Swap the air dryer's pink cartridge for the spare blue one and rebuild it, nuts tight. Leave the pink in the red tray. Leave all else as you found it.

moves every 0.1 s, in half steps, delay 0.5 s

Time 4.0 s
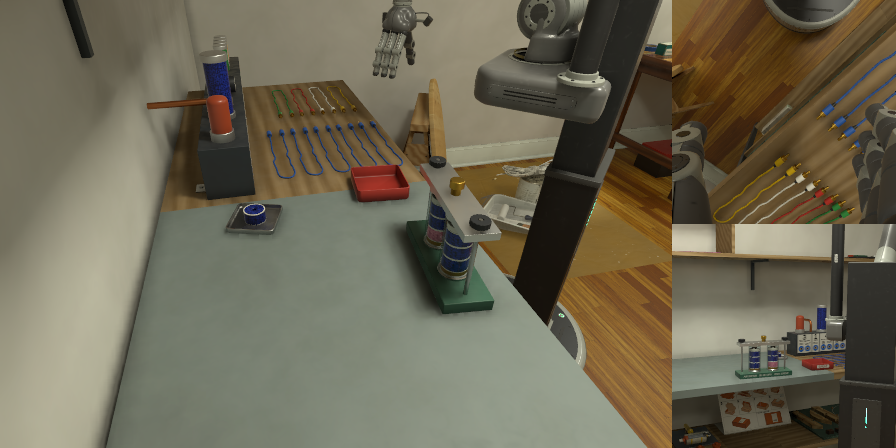C534 R552587614500600500443500418152t500408676i530590678m500590678r470590678e597450558

B501499578
B501499579
B501499579
B500499577
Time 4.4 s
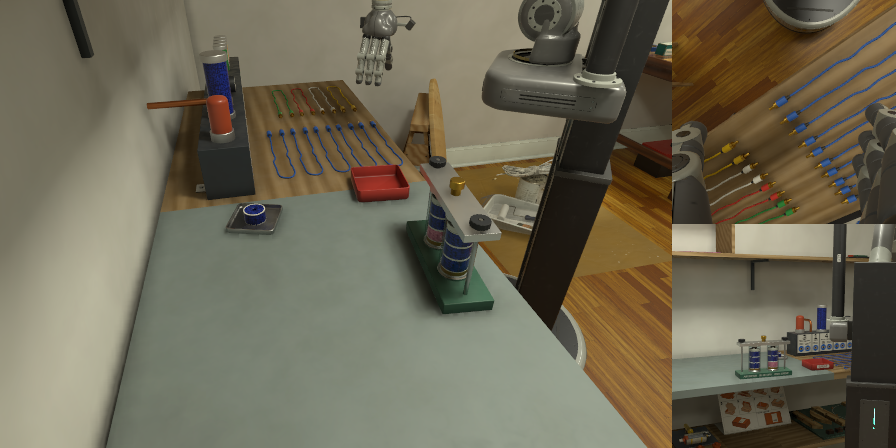C534 R534587594500600500460500408152t500408676i530590678m500590678r470590678e589450549

B500499574
B501499569
B501499563
B501499557
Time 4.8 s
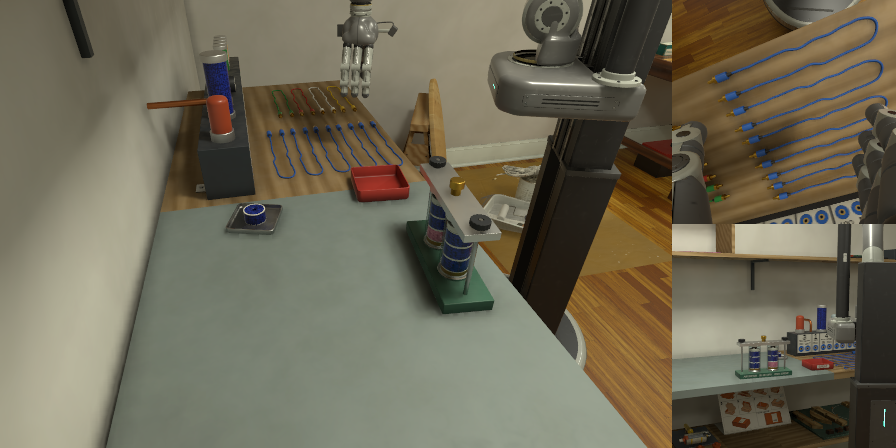C534 R518587567500600500483500401152t500408676i530590678m500590678r470590678e583450536

B501499550
B501499541
B500499533
R501500502 B500499523
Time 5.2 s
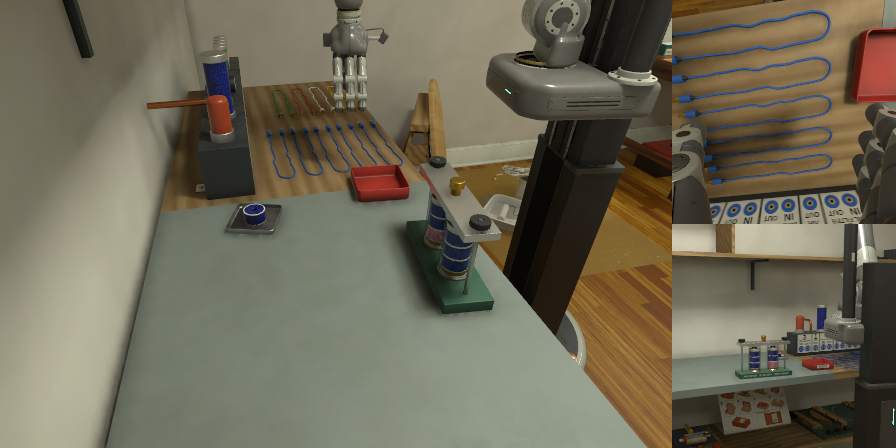C534 R510587538500600500506500400152t500408676i530590678m500590678r470590678e580450522

B501499512
R499500504
hold
hold
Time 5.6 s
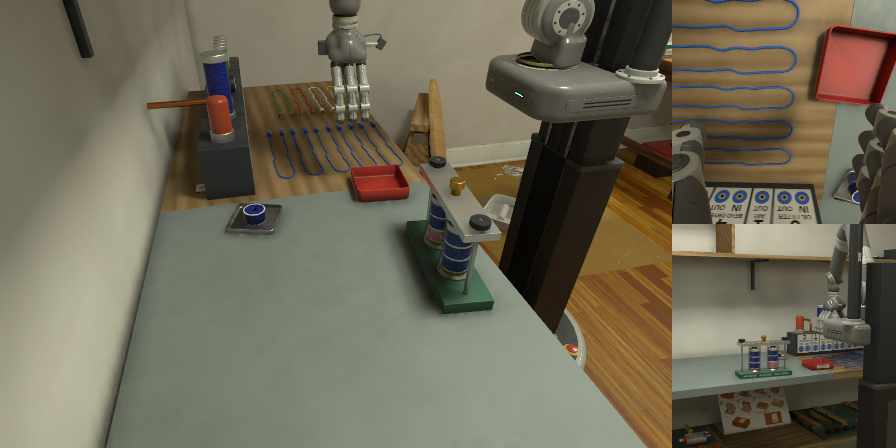C534 R508587519500600500520500402152t500408676i530590678m500590678r470590678e579450513

hold
R503498489500518500500t500506500i500494500m500494500r500494500 B500500500
R504496476500540500500t500512500i500488500m500488500r500488500
R508492461500562500500t500511500i500489500m500489500r500489500
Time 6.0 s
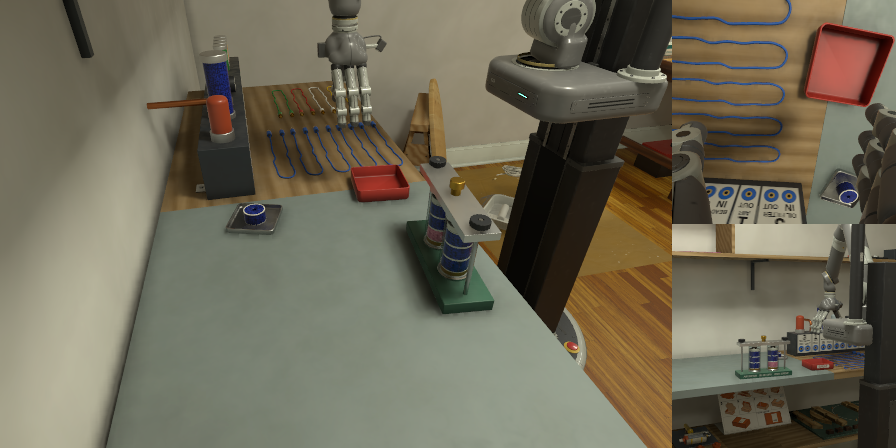C534 R507587515500600500523500403152t500408676i530590678m500590678r470590678e579450510

R511488449500580500500t500509499i500490499m500490499r500490499
R511488447500588500500t500507499i500490499m500490499r500490499
R511488447500590500500t500506500i500489500m500489500r500489500
R511488447500588500500t500507500i500488500m500488500r500488500
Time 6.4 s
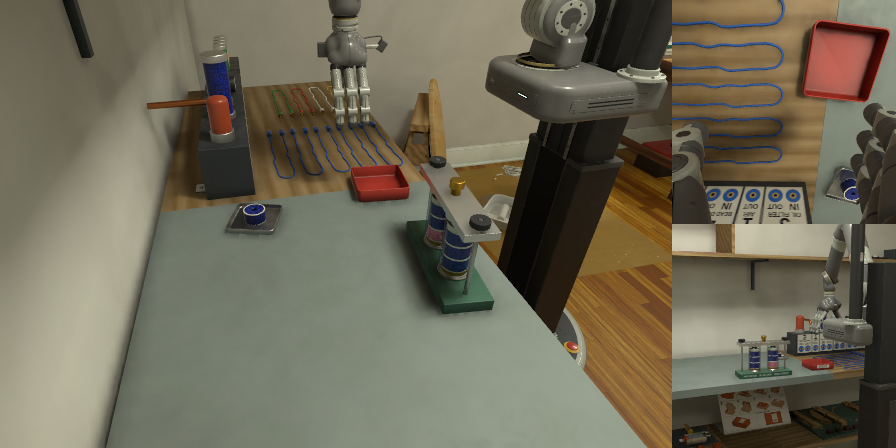C534 R508587514500600500513500401151t500411677i530586679m500586679r470586679e580450510

R511488447500588500500t500507500i500495500m500495500r500495500
R511488447500588500500t500508499i500495500m500495500r500495500
R511488447500588500500t500509499
R511488447500588500500t500502500i500496500m500496500r500496500
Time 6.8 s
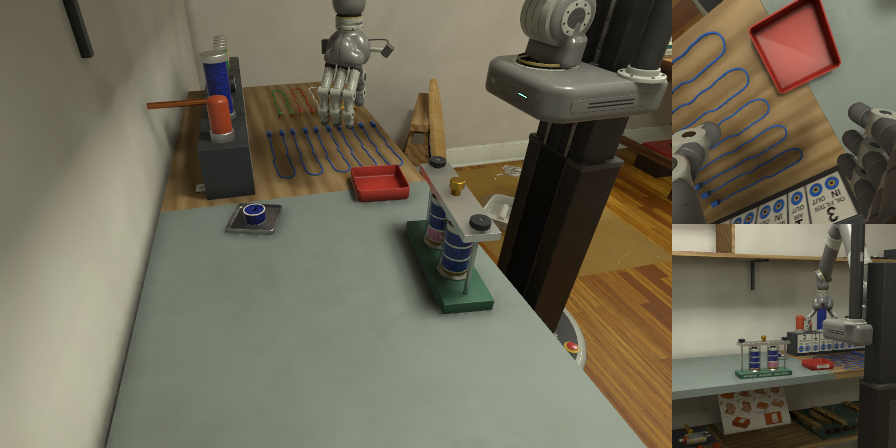C534 R510585503500600500454500411124t500423676i530571678m500571678r470571678e583449503

R511488447498588501500t500499500i500499500m500499500r500499500
R511488447498588501500t500502500i500498500m500498500r500498500e520500466
R511490447500588500500t500515500i500493500m500493500r500493500
R512490445500588500500t500504500i500499500m500499500r500499500
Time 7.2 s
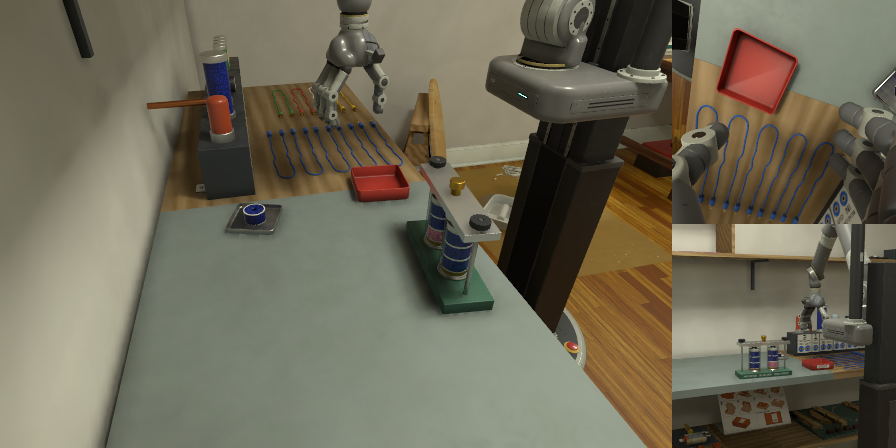C534 R512582491500600501408500460107t500432676i530562678m500562678r470562678e586448496

R513490447500588500500i500502500m500502500r500502500
R511488447500590500500
R510488445500592500500
R512488445500592500500
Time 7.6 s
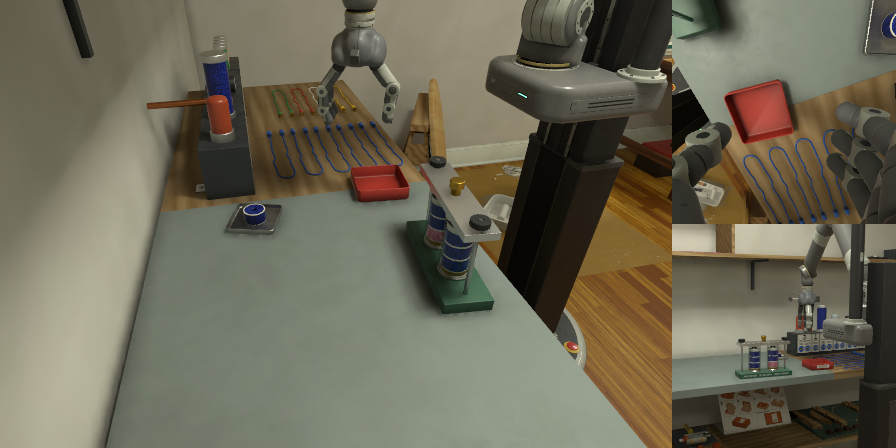C534 R514579480500600500404500527102t500434676i530560678m500560678r470560678e590448489

R512488445498590501500
R510488445498592501500
R510488445500594500500
R512488443500594500500e528516449
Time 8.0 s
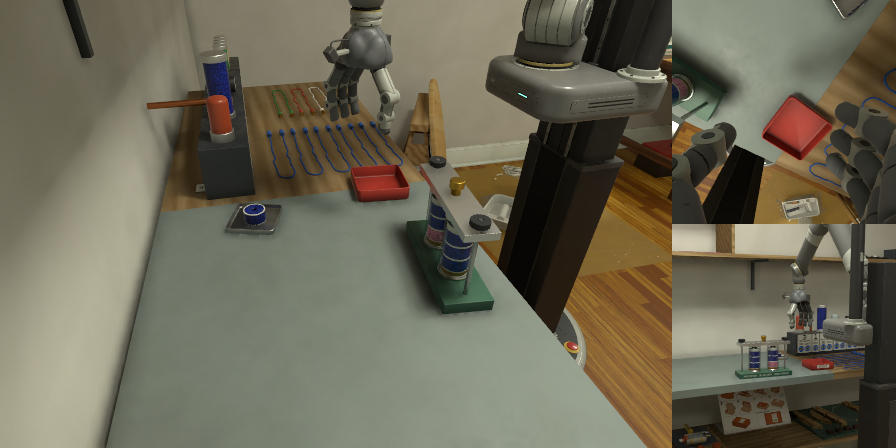C534 R517577468500600501443499582098t500438676i530560678m500560678r470560678e595449482

R512488443500592500500
R512490451500582500500
R507492465500562500500
R504496478500540500500
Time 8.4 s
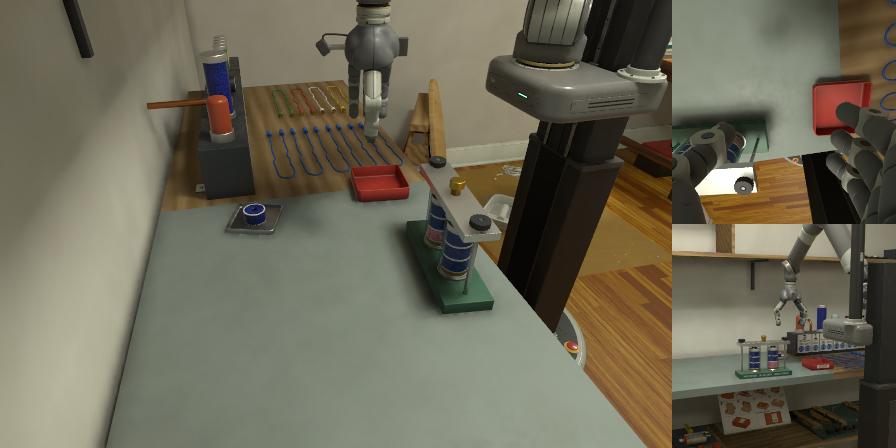C534 R519574455500600500511500599099t500438676i530560678m500560678r470560678e599450474

R501498489500518500500
hold
hold
R499500502498500501500
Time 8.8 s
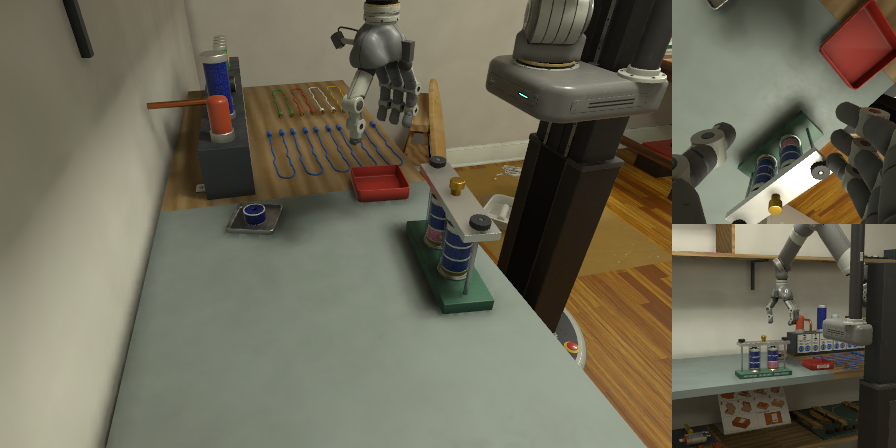C534 R522572444500600500569500572099t500438676i530560678m500560678r470560678e605454463

hold
R508500500500504500500t500507500i500494500m500494500r500494500
R529500499500512500500t500513500i500488500m500488500r500488500
R553502498500522500500i500488500m500488500r500488500
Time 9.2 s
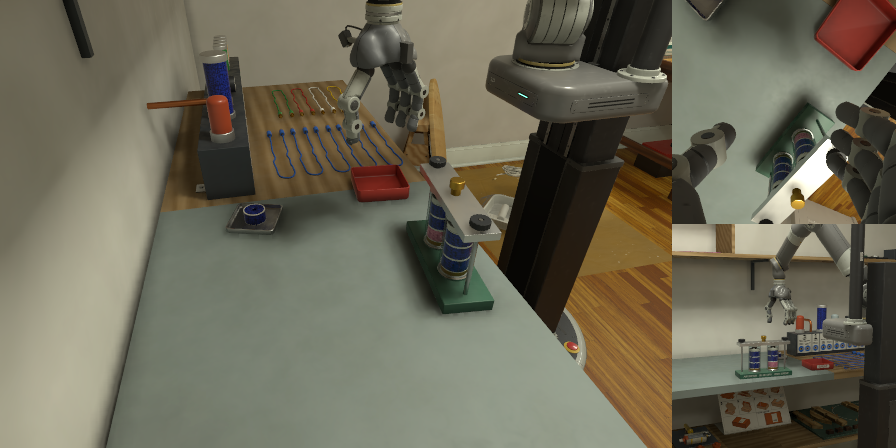C534 R522571441500600500578500563099t500438676i530560678m500560678r470560678e607456460

R581504499500534500500i500488500m500488500r500488500
R595510499500544500500t500506500i500488500m500488500r500488500
R596528497502546499500t500511500i500488500m500488500r500488500
R586544498501544498500t500511500i500488500m500488500r500488500
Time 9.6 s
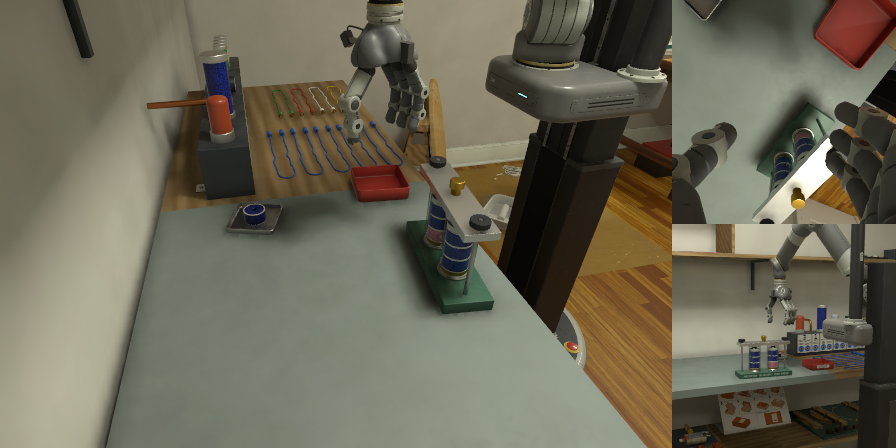C534 R523572442500600500580500561093t500441676i530557678m500557678r470557678e607455461

R553552498501536498500t500512500i500495500m500495500r500495500e542524462
R523552500500524500500t500502500i500499500m500499500r500499500e531542438
R506542500500512500500t500508498i500495499m500495499r500495499e517538446
R502528499t500504500i500497500m500497500r500497500e503524466
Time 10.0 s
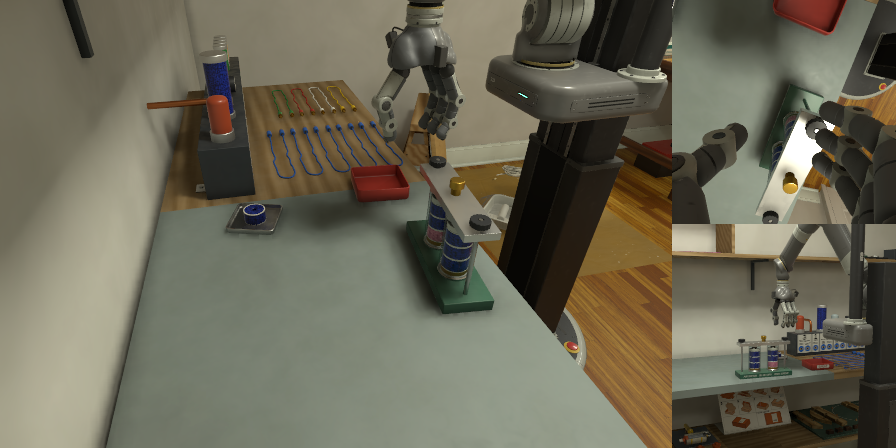C534 R541573441499600499593501536067t500451676i530541678m500541678r470541678e619451464

R499512502t500508498i500496499m500496499r500496499e498512484
Rt500517495i500492498m500492498r500492498
R500500500t500503500i500499500m500499500r500499500
Rt500496502i500503501m500503501r500503501
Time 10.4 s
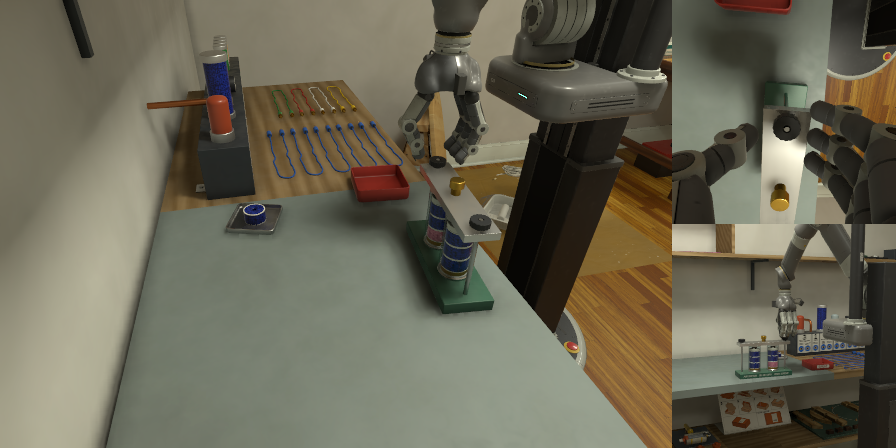C534 R551585441500600500599500513050t500461676i530534678m500534678r470534678e629456457

Rt500498502i500499501m500503501r500499501
R500502500500498500500t500509502i500490501r500490501
R498504499500494500500i500489500r500489500e503508489
R498502499500482500500t500501500i500499500m500498500r500499500e505510486
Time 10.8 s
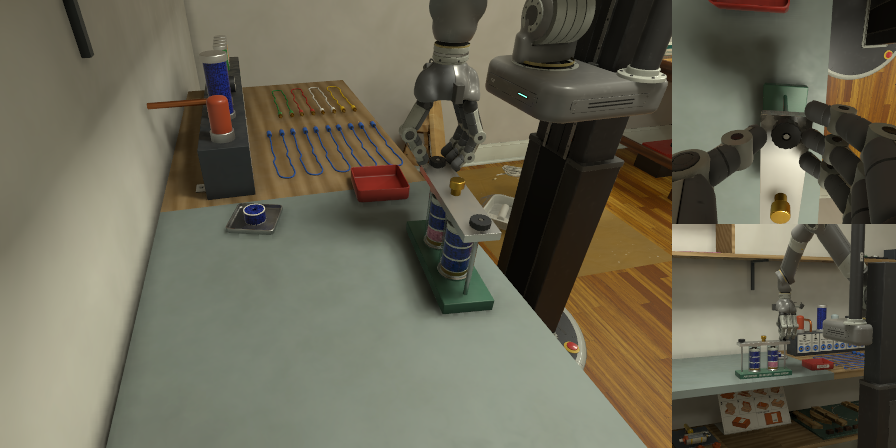C534 R551587441500600500599500512031t500473673i530527677m500527677r470527677e630459452

R499502498500464500500t500508496i500496498m500491499r500496498
R502502499500434500500t500516493i500493497m500486498r500493497
R500500500500406500500t500524490i500487496m500483496r500487496
R500500500500392500500
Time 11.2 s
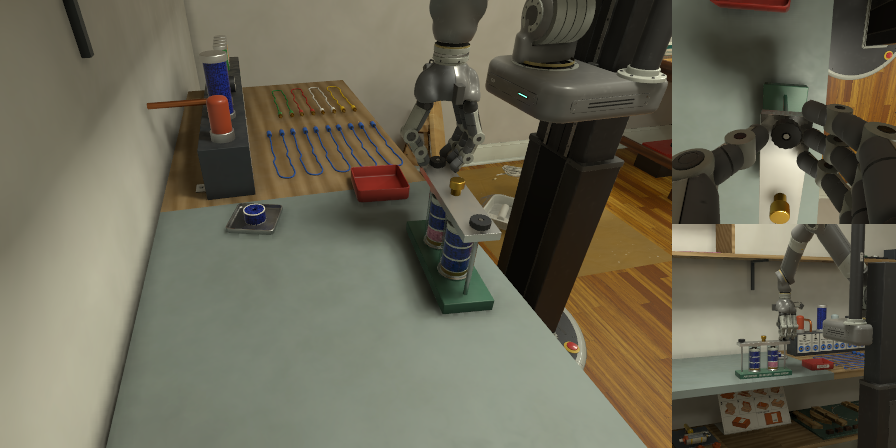C534 R551587441500600500599500514032t500474676i530524678m500530678r470524678e630459452

R502500501500390500500m500482495
R503500503500390500500i500497499m500479494r500497499
R501500504498390501500i500498500r500498500
R501500504498390501500
